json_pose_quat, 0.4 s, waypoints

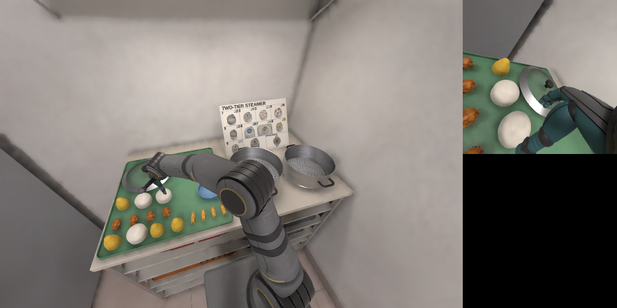R 498 318 93, 0 0 -100, 87 50 0, 78, tips 12 -6 104, 18 84 105, 3 84 105. Base. Camera 21 136 618, 73 -21 -65, -27 -96 0
{"arm": {"position": [0.498, 0.318, 0.093], "rotation": [0.001, 0.500, 0.866, -0.001], "gripper": 0.078, "thumb": [0.012, -0.006, 0.104], "index": [0.018, 0.084, 0.105], "middle": [0.003, 0.084, 0.105]}, "base": [0.000, 0.000, 0.000]}

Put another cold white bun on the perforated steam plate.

{"arm": {"position": [0.497, 0.317, 0.027]}}
